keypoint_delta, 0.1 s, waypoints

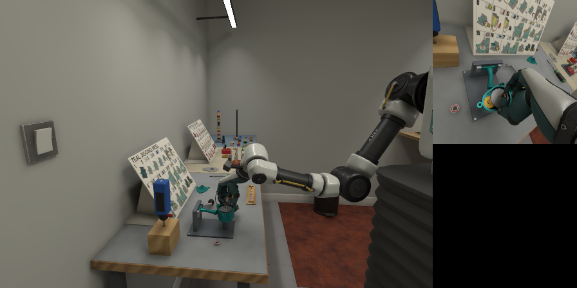R 28 406 833, -10 99 -9, -61 1 79, 4, tips 18 33 106, 18 60 108, 6 44 67, -10 42 59, -22 41 53. Base. Camera 1300, 0 21 98, 100 2 0

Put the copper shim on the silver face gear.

R497503498498499503503499496t500501500i501496498m500499500r500499501l500500501 B500500500
